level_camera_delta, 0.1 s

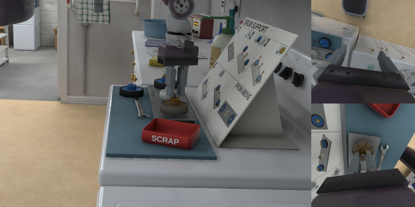R 69 288 1124, 0 100 0, -93 0 -38, 20. L -194 118 1572, 0 100 0, -14 0 99, 94. Base. Camera 370, 2 28 96, 100 -6 0

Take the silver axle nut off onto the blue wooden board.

R500500500500558500500 L500500500 B500500500
